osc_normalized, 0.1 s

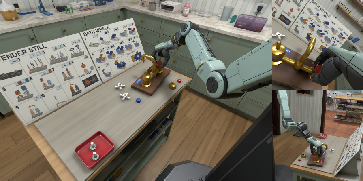R 120 -632 93, 0 -1 -100, 57 -82 1, 38, tips 22 30 148, 31 84 150, 9 90 151, -13 48 79. Base. Camera 466 115 561, -20 -73 -65, -97 23 4

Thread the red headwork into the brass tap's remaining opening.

[-0.054, -0.036, -0.001, 0.000, 0.000, 0.000, 0.36, 0.000, 0.000, 0.000, 0.000, 0.000, 0.000, 0.000, 0.000, 0.000, 0.000, 0.000, 0.000, 0.000, 0.000, 0.000]
